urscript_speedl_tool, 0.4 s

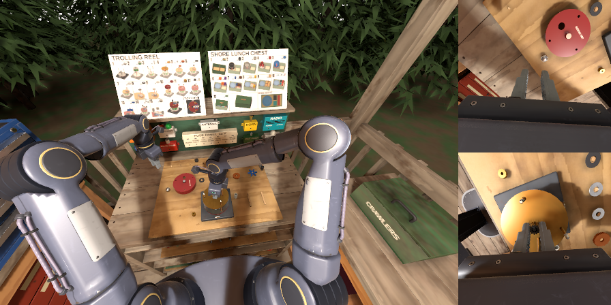R -59 608 355, -10 99 1, 11 0 99, 15. L -340 540 469, 0 100 0, 85 0 -53, 21. Base. Camera 723, 0 70 71, 100 0 0

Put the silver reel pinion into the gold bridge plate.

speedl(in_tool([-0.002, 0.000, 0.006, 0.00, 0.00, 0.00]), a=5) # right
rq_move(195) # right
speedl(in_tool([0.000, 0.000, 0.000, 0.00, 0.00, 0.00]), a=5) # left
rq_move(205) # left
set_base([0.000, 0.000, 0.000])
